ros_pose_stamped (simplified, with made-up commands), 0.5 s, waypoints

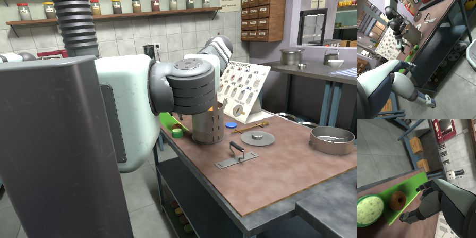R 634 -72 863, 16 -16 -97, 71 70 0, 47, tips 12 -1 104, 12 80 105, 6 37 62, -8 34 55. L 438 310 970, 0 -2 -100, -38 92 -2, 81, tips 13 10 103, 20 -89 104, 5 -89 105, -8 -34 56. Base. Camera -398 -259 1268, 91 16 -37, 13 -99 -9
right_pose: {position: {x: 0.6337, y: -0.0724, z: 0.8632}, orientation: {x: 0.382, y: 0.917, z: -0.045, w: 0.105}}
right_gripper: {position: 0.0468}
right_thumb: {thumb_x: 0.0124, thumb_y: -0.0013, thumb_z: 0.1043}
right_index: {index_x: 0.0125, index_y: 0.0796, index_z: 0.1055}
right_middle: {middle_x: 0.0055, middle_y: 0.0366, middle_z: 0.0624}
right_ring: {ring_x: -0.0081, ring_y: 0.0342, ring_z: 0.0553}
left_pose: {position: {x: 0.4382, y: 0.3100, z: 0.9698}, orientation: {x: 0.194, y: -0.981, z: 0.010, w: 0.001}}
left_gripper: {position: 0.0806}
left_thumb: {thumb_x: 0.0128, thumb_y: 0.0103, thumb_z: 0.1030}
left_index: {index_x: 0.0199, index_y: -0.0888, index_z: 0.1044}
left_middle: {middle_x: 0.0053, middle_y: -0.0894, middle_z: 0.1052}
left_ring: {ring_x: -0.0081, ring_y: -0.0335, ring_z: 0.0555}
base: {forward: 0.0000, left: 0.0000, turn_left: 0.000}

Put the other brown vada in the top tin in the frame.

right_pose: {position: {x: 0.6378, y: -0.0717, z: 0.8043}, orientation: {x: 0.381, y: 0.918, z: -0.041, w: 0.103}}
right_gripper: {position: 0.0466}
right_thumb: {thumb_x: 0.0124, thumb_y: -0.0012, thumb_z: 0.1044}
right_index: {index_x: 0.0120, index_y: 0.0792, index_z: 0.1054}
right_middle: {middle_x: 0.0047, middle_y: 0.0366, middle_z: 0.0618}
right_ring: {ring_x: -0.0082, ring_y: 0.0343, ring_z: 0.0545}
left_pose: {position: {x: 0.4378, y: 0.3098, z: 0.9701}, orientation: {x: 0.193, y: -0.981, z: 0.009, w: 0.001}}
left_thumb: {thumb_x: 0.0130, thumb_y: 0.0108, thumb_z: 0.1032}
left_index: {index_x: 0.0199, index_y: -0.0890, index_z: 0.1047}
left_middle: {middle_x: 0.0054, middle_y: -0.0900, middle_z: 0.1051}
left_ring: {ring_x: -0.0081, ring_y: -0.0335, ring_z: 0.0556}
base: {forward: 0.0002, left: 0.0001, turn_left: 0.000}
